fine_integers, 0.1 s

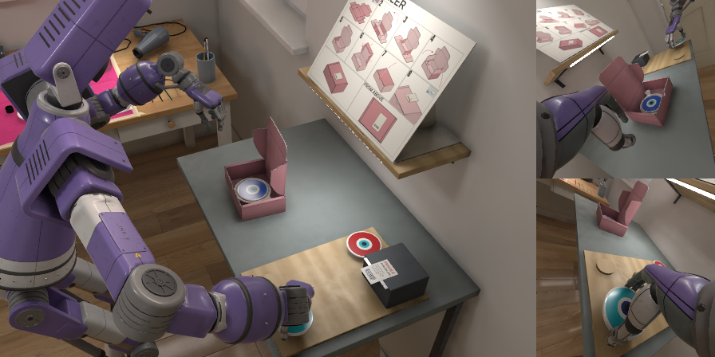R 398 -428 851, -3 3 -100, 68 73 1, 87, tips 16 -6 124, 21 96 125, 4 97 125, -12 94 121. L 473 206 951, 12 -17 -98, -58 79 -21, 14, tips 15 -26 124, 15 -67 125, 7 -43 75, -10 -40 66. Base. Camera 45 -1029 1891, 33 67 -66, 90 -44 0
39806,-42758,85129,-11324,-28925,-323,8732,1554,-588,12423,2140,9554,12540,356,9735,12516,-1243,9371,12127,47287,20625,95106,-9578,29071,-3095,1386,1499,-2647,12422,1500,-6718,12546,660,-4348,7460,-992,-4009,6612,0,0,0

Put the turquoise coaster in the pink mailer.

40279,-39797,88483,-11259,-28945,-337,7233,1527,1099,12610,2088,8688,12623,364,9365,12512,-1271,9135,12154,47284,20635,95110,-9578,29070,-3097,1352,1495,-2639,12421,1479,-6722,12510,651,-4335,7370,-990,-4008,6621,-1,-9,-2
